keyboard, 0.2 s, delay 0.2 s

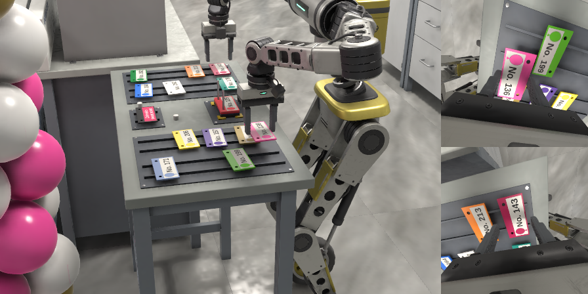R -15 711 2064, 0 100 0, 98 0 21, 67. L 93 701 1473, 0 100 0, -97 0 -24, 55. Base. Camera 765, -1 46 89, 100 1 0

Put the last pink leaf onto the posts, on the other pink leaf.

L> a14 r12 w40 x6
